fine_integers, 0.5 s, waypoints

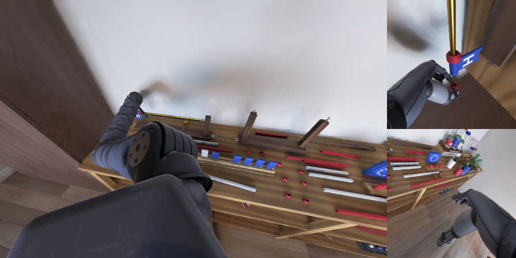R 510 -201 1177, 0 0 -100, 100 0 0, 96, tips 15 -12 123, 21 106 124, 4 106 125, -13 107 122, -28 104 102. L -106 850 980, -79 31 -52, -49 -83 26, 7, tips 16 -33 124, 16 -64 125, 6 -45 62, -10 -43 56, -22 -42 51. Base. Head 70 46. Camera 77 76 1487, 24 65 -72, 94 -34 0
51024,-20061,117707,22215,22214,-6,9600,1495,-1204,12306,2111,10564,12424,395,10632,12533,-1254,10668,12163,-2815,10435,10223,-10551,84954,97991,-25654,9005,15169,716,1648,-3253,12413,1552,-6409,12507,626,-4530,6215,-989,-4302,5559,-2186,-4228,5065,0,0,0,12223,8008

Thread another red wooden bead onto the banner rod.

51046,-20094,117692,22214,22215,-4,9600,1492,-1200,12307,2112,10562,12425,393,10631,12533,-1256,10666,12164,-2816,10434,10224,-8562,83599,97948,-25703,9030,15053,0,1820,-4899,11889,1804,-4785,11987,625,-4534,6211,-1022,-4243,5576,-2147,-4228,5056,2,1,3,12197,8002
